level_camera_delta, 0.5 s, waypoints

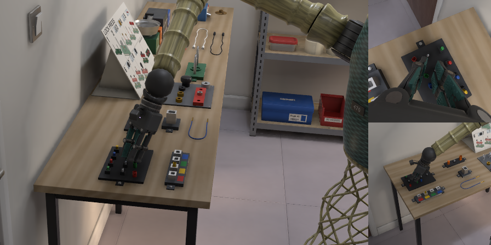R -114 903 1622, -33 90 -27, -66 -1 75, 22. Base. Camera 962, 2 44 90, 100 -5 0

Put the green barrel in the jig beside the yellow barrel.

R501515500500503500500 B500500500
